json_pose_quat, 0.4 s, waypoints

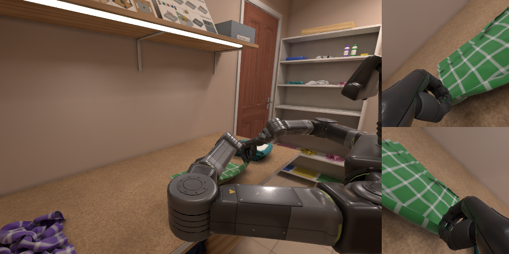R 526 -160 72, 6 1 -100, 100 8 6, 0, tips 16 43 122, 21 56 125, 4 54 124, -12 52 122, -27 54 109. L 538 140 71, 7 0 -100, -100 6 -7, 0, tips 15 -43 122, 20 -57 125, 4 -55 124, -12 -51 122, -27 -53 109. Base. Camera 77 659 468, 71 -67 -24, -69 -73 0
{"right": {"position": [0.526, -0.160, 0.072], "rotation": [0.022, 0.680, 0.733, 0.024], "gripper": 0.000, "thumb": [0.016, 0.043, 0.122], "index": [0.021, 0.056, 0.125], "middle": [0.004, 0.054, 0.124], "ring": [-0.012, 0.052, 0.122], "little": [-0.027, 0.054, 0.109]}, "left": {"position": [0.538, 0.140, 0.071], "rotation": [0.024, -0.684, 0.729, -0.024], "gripper": 0.000, "thumb": [0.015, -0.043, 0.122], "index": [0.020, -0.057, 0.125], "middle": [0.004, -0.055, 0.124], "ring": [-0.012, -0.051, 0.122], "little": [-0.027, -0.053, 0.109]}, "base": [0.000, 0.000, 0.000]}

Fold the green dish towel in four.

{"right": {"position": [0.568, -0.161, 0.125], "rotation": [0.038, 0.678, 0.733, 0.039], "thumb": [0.017, 0.052, 0.118], "index": [0.020, 0.048, 0.122], "middle": [0.004, 0.054, 0.123], "little": [-0.028, 0.053, 0.109]}, "left": {"position": [0.578, 0.141, 0.124], "rotation": [0.038, -0.682, 0.729, -0.040], "thumb": [0.017, -0.054, 0.118], "index": [0.020, -0.048, 0.122], "middle": [0.004, -0.052, 0.123], "ring": [-0.012, -0.052, 0.122], "little": [-0.028, -0.054, 0.109]}}
